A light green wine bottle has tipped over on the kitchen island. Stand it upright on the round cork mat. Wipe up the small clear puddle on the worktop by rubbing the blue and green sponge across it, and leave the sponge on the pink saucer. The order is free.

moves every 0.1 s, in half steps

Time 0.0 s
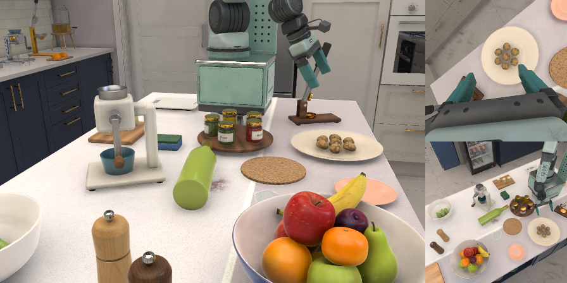C520 R581555535549587496448526419094e535432571

hold
R489502497
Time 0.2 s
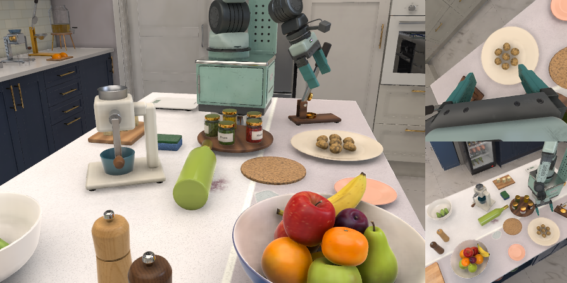C520 R581555535549587496448526419094e535432571

R473506494500504500500
R449512481499514498500
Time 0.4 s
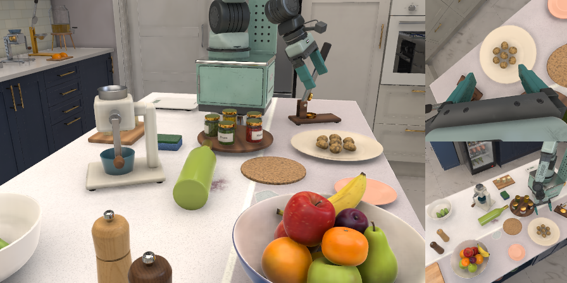C520 R578556534549587495446526420094e534432571

R427514465497526497500
R413512449494540496500
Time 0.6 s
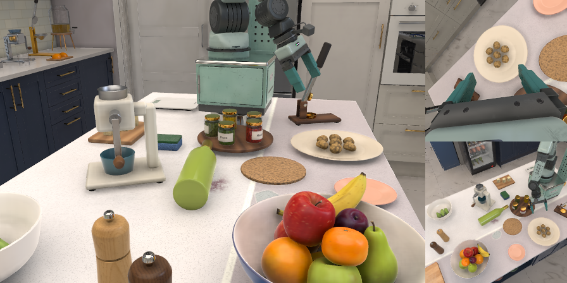C520 R572557531550586491441526424094e531432569

R410508437492552494500
R410504433490558495500
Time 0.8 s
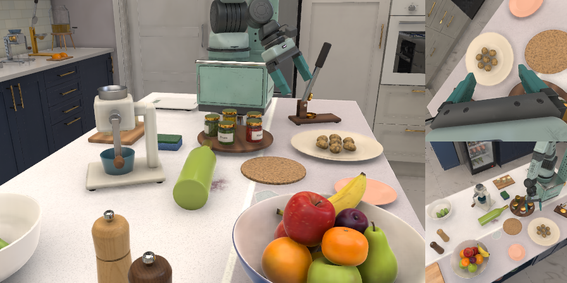C520 R560558523548584477425526439094e527433567

R410502433490560495500
R408502434489558497500
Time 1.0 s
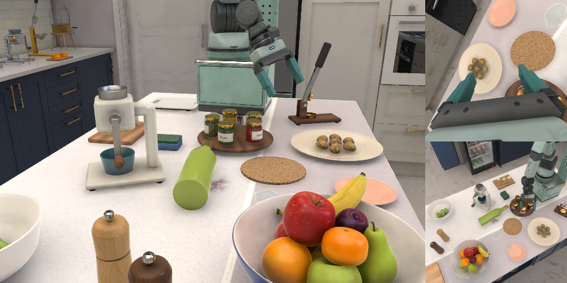C520 R551558516543583464414525455094e526433566

R402502434489560499500
R404500441488560502500
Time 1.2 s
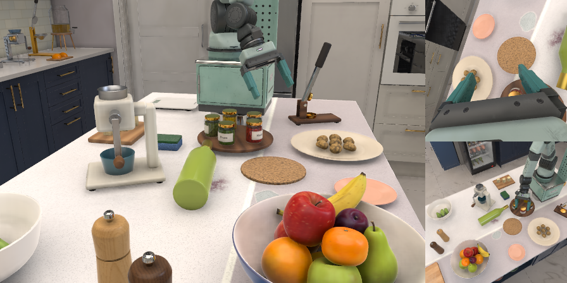C520 R540559509534581452407524473094e525434564

R399500445488562502500
R399500456489560504500
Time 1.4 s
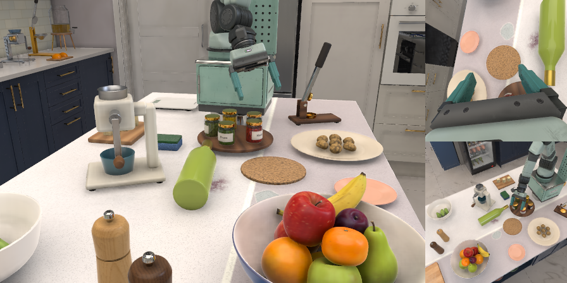C520 R530559504522579443403522493094e526435563

R392500462489564506500e535516484
R391502475490564508500e560522484
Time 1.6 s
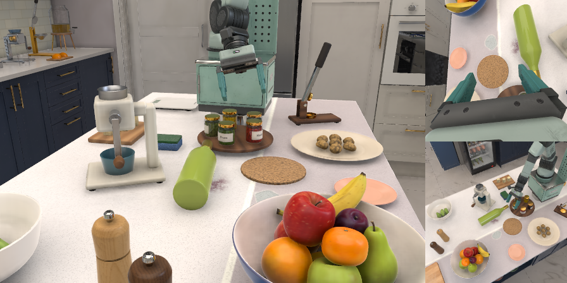C520 R519559501507577437403520514094e529436562

R391504488491566509500e596538478
R391508501491568511500e640564477
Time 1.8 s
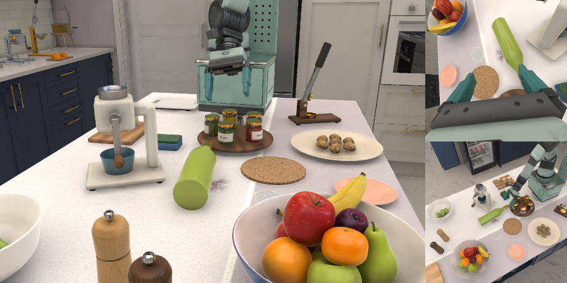C520 R507560500490576435408518536094e537439559

R394506512492568513500e664590479
R399506525494566513500e659610483
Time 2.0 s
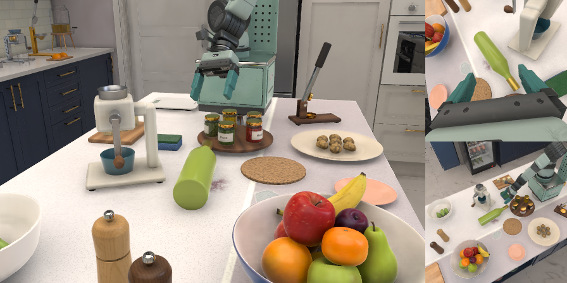C520 R496560502471573438419515556094e552448557

R403510537496568514500e632616484
R406516548497568516500e602614483
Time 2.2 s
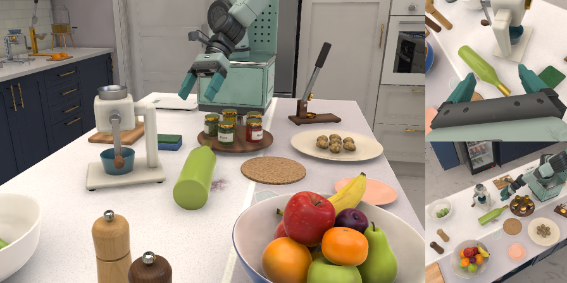C520 R486562506454571446434513574094e566459555

R416520558499566515500e570600481
R420528569503568514500e545590477
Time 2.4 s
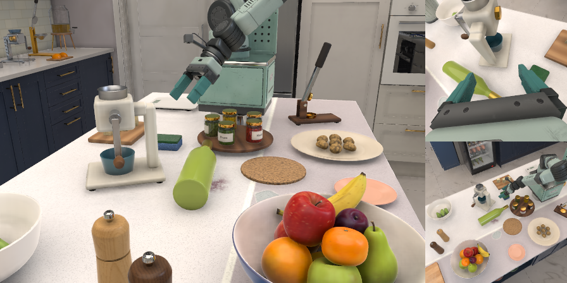C520 R477564513439568459452510587094e573470553

R430532574504566513500e520576472
R437540576506566513500e496560463
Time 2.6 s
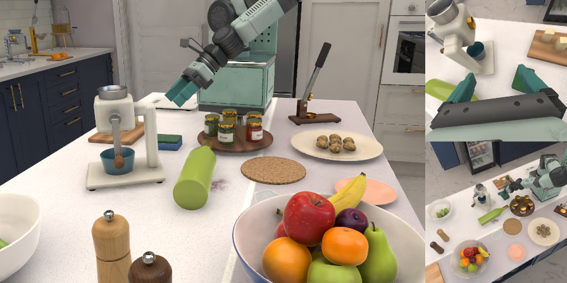C520 R470567521428565476474507596094e575477550

R444546578508566512500
R453556573509560509500
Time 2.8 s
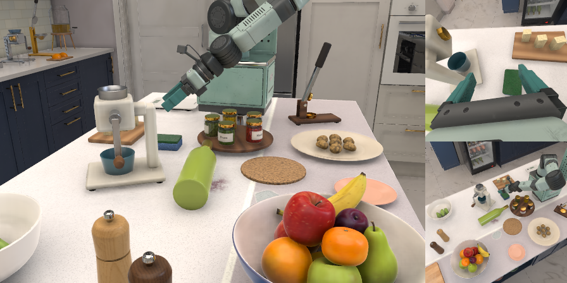C520 R464573529422563496497503600094e573483545

R459570566508552506500e439540438
R473568545506534504500e444538447
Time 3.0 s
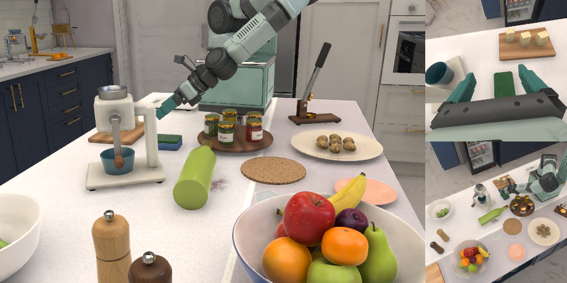C520 R460580535422561511514501599094e567487538

R485554524503516503500e465536465
R494536508500506500500
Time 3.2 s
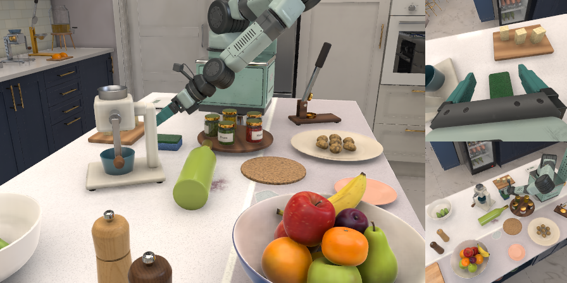C520 R459585537421560515518500598094e563491535

R499516503
hold
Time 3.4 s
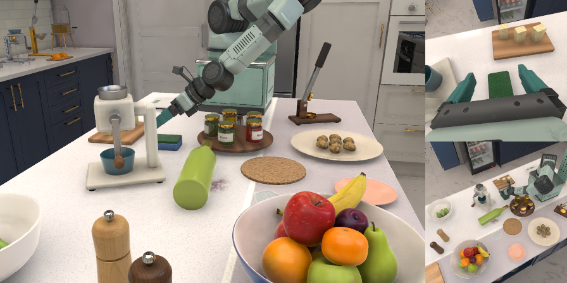C520 R459586537422560515519500598094e562493534

hold
R500500500
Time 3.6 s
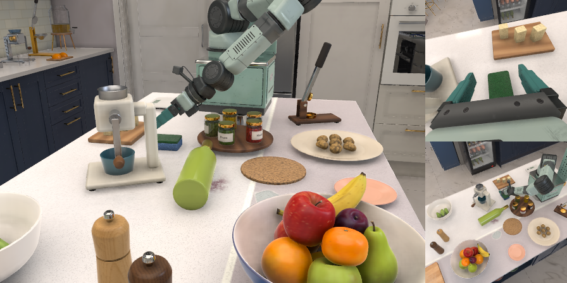C520 R459586537422561515519500598094e562493534

R497512499
R493526498501500502500
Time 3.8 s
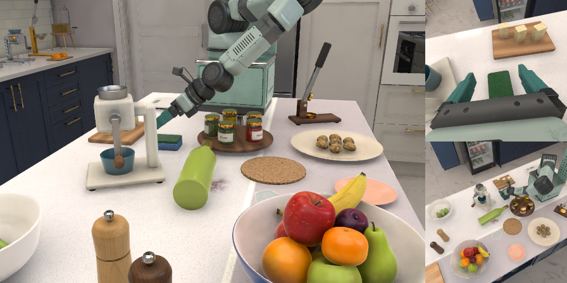C520 R459588537422561515519500598094e562494533

R491542499
R492550501
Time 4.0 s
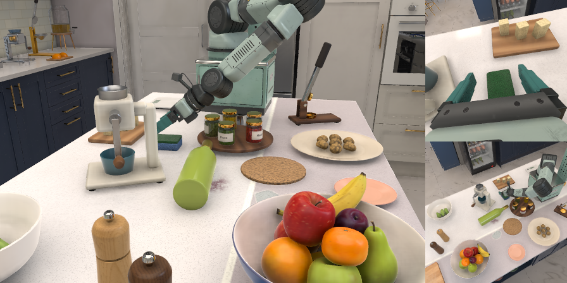C520 R458593537421560515519500598094e562499532

R494548500
R496536499
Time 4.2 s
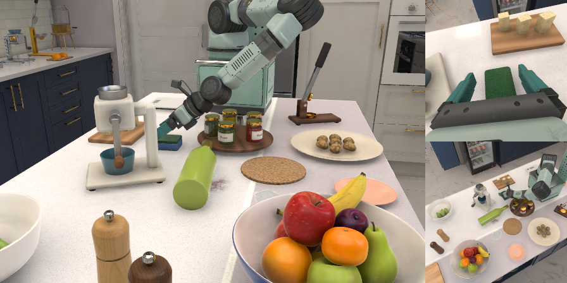C520 R457597537421560515519500598094e562504531

R497522499
R498514501
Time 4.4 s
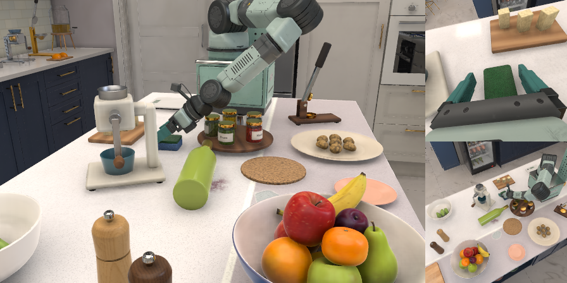C520 R457599537421560515519500598094e561507531

hold
hold
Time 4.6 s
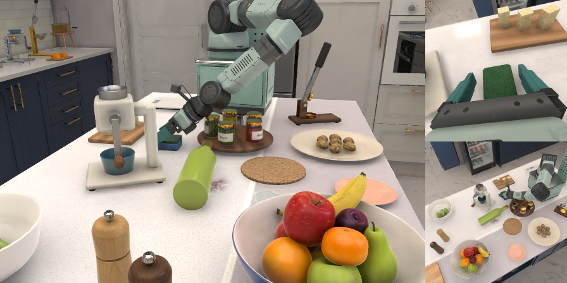C520 R457600537421560515519500598094e561508531

hold
R500500500500500500460
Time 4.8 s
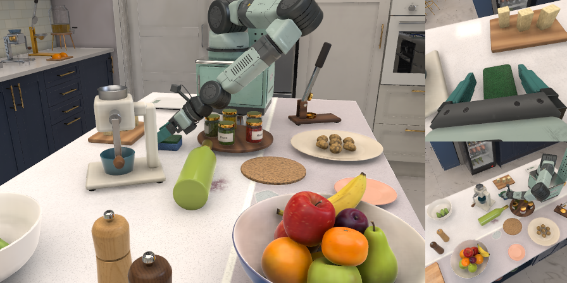C520 R457600537421560515519500598094e561508531

R500500500500500500460
R500500500500500500460
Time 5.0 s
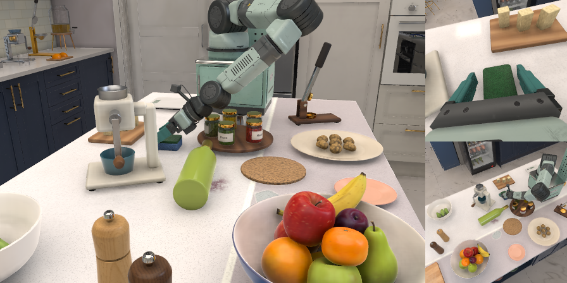C520 R457600537421560515519500598080e561508531

R500500500500500500460
R500500500500500500460
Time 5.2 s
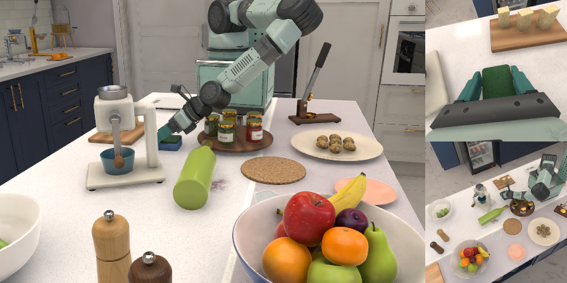C520 R457600537421560515519500598062e561508531

R500500500500500500490
R500500500500500500490
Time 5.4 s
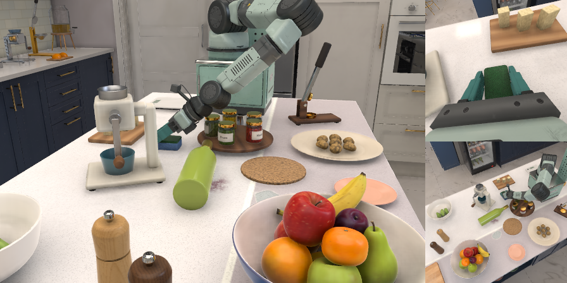C520 R457600537421560515519500598053e561508531

R500500500500500500490
R499496498500500500468
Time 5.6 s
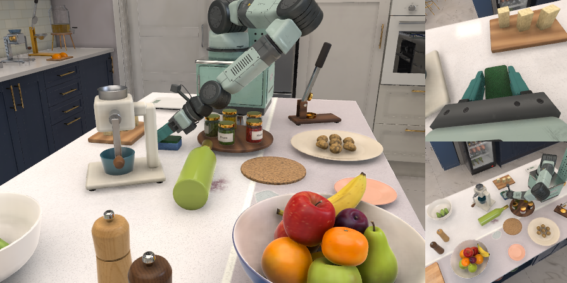C520 R457600537421560515519500598049e561508531

R501490497
R506470494500496500500
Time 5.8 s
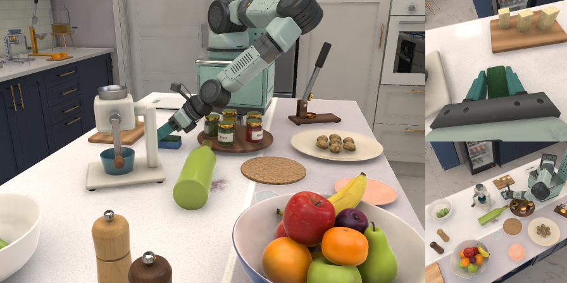C520 R457599536421560515518500598039e561506531

R515446482500488500500
R529428467500480500500
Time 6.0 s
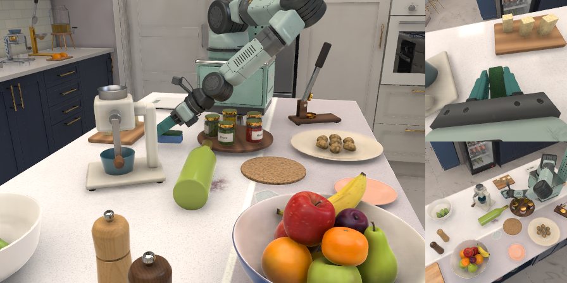C520 R459592534421560510513500599031e564502533

R540424451501472502500
R551428437501468502500
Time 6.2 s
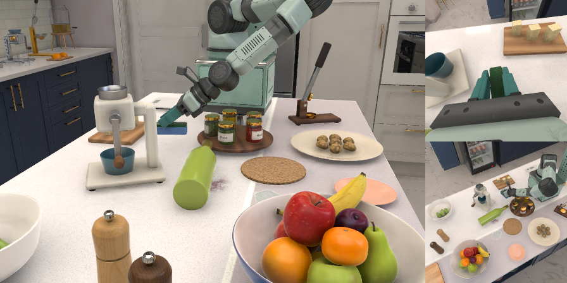C520 R464584529420560502503500600029e569496537

R558436428500468500500
R564442422500468500500
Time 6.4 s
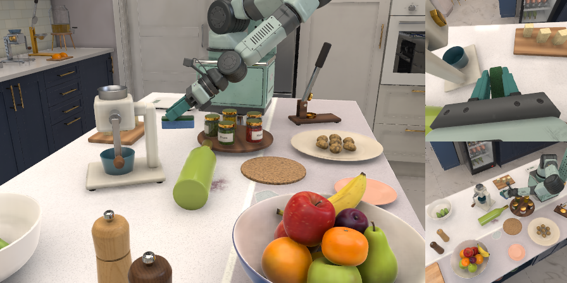C520 R470578521420560493491500600029e574490543

R565452417500468500491
R566460413500470500500
